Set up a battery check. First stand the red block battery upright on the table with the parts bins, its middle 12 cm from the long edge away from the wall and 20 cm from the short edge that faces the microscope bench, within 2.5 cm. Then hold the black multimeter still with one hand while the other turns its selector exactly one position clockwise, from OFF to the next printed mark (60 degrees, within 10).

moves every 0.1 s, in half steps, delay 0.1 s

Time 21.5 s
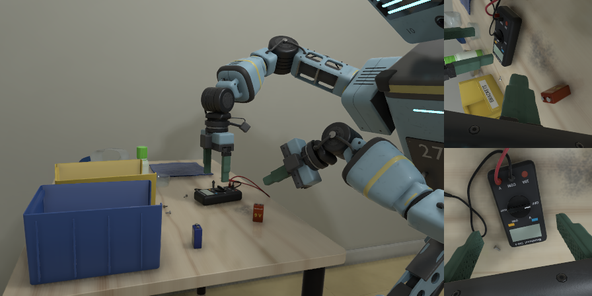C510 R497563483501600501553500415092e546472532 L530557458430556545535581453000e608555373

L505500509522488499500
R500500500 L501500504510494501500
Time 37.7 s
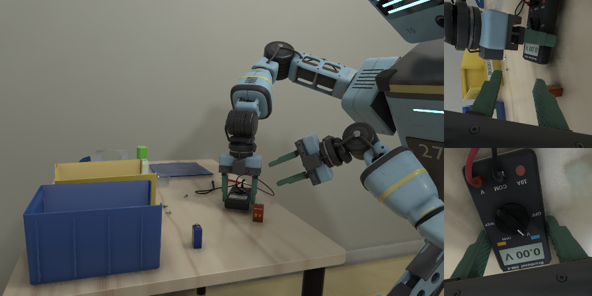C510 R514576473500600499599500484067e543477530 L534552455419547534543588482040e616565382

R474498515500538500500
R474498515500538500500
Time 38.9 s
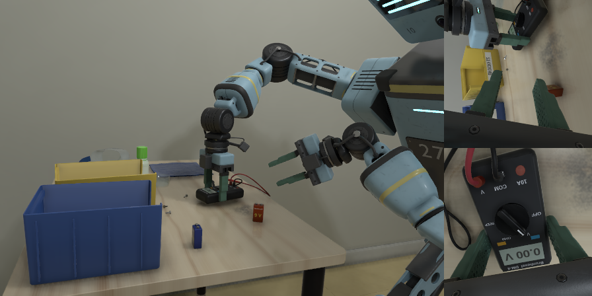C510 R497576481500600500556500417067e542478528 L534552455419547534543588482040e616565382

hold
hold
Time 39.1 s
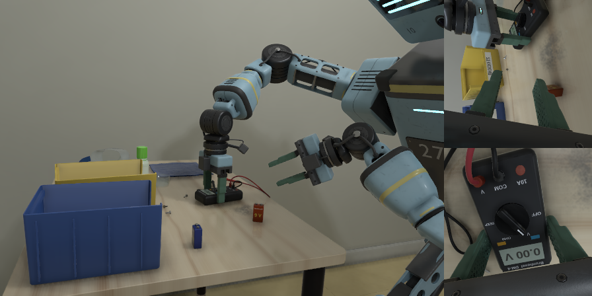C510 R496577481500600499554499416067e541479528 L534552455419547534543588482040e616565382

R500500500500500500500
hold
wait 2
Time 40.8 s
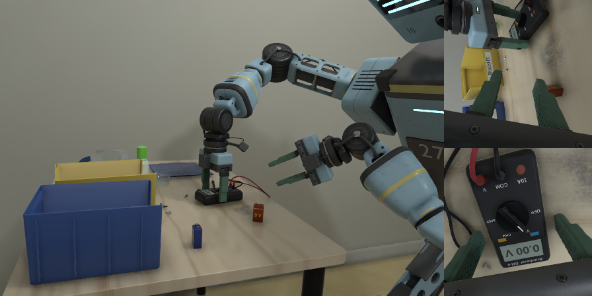C510 R496574481500600500554500416088e542478528 L534552455419547534543588482040e616565382

R500434500
R500432500
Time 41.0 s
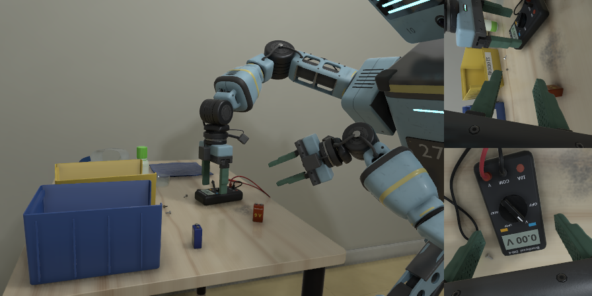C510 R496568481500600500554500416088e543476529 L534552455419547534543588482040e616565382

R500442500
R500460500
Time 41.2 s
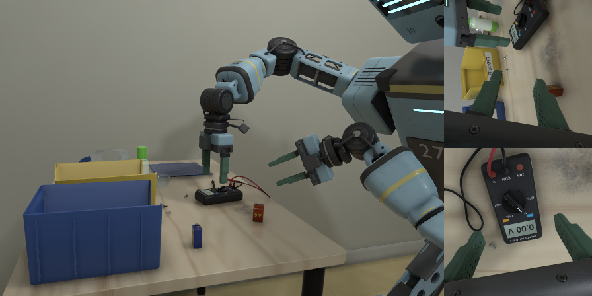C510 R496560481500600500554500416088e545473531 L534552455419547534543588482040e616565382

R500478500
hold
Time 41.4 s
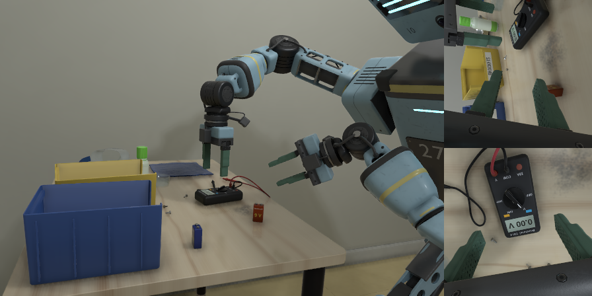C510 R496557481500600500554500416088e546471532 L534552455419547534543588482040e616565382

hold
hold
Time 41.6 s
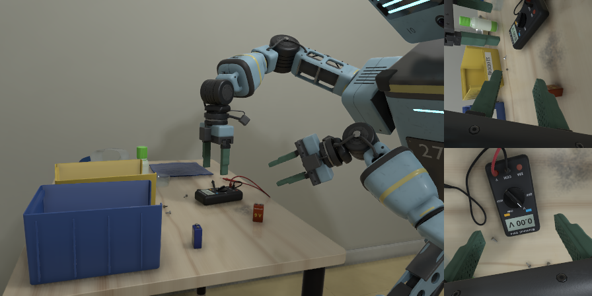C510 R496556481501600500554500416088e546471532 L534552455419547534543588482040e616565382

hold
hold
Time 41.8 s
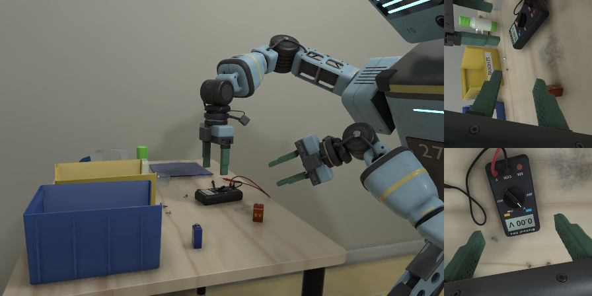C510 R496556481501600500554500416088e546471532 L534552455419547534543588482040e616565382

hold
hold
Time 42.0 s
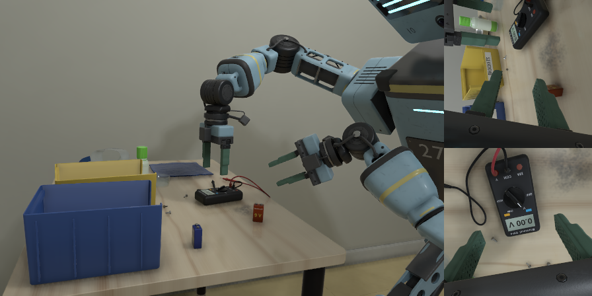C510 R496556481500600500554500416088e546471532 L534552455419547534543588482040e616565382

hold
hold
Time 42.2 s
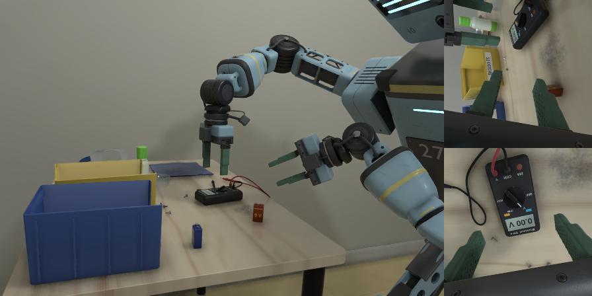C510 R496556481500600500554500416088e546471532 L534552455419547534543588482040e616565382

done
